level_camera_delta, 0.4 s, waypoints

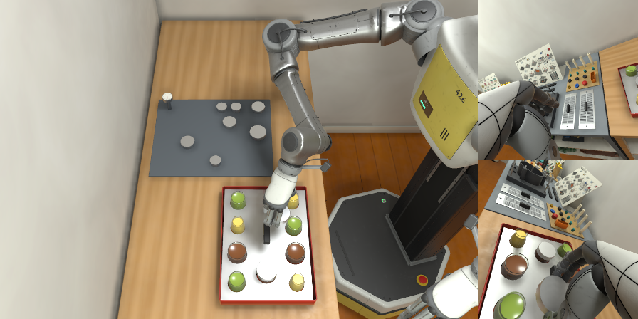R 113 1134 570, 1 100 0, -52 1 -85, 52, tips 13 16 134, 26 84 135, 7 84 135, -11 47 60. L 377 906 244, 0 100 0, 85 0 52, 104, tips 9 10 133, 25 -112 135, 6 -113 135, -11 -113 131. Base. Camera 1268, 0 83 55, 100 0 0

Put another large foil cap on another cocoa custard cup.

R545517412500496501486t500514498i499493499m500493498r500500500 L500500500 B500500500
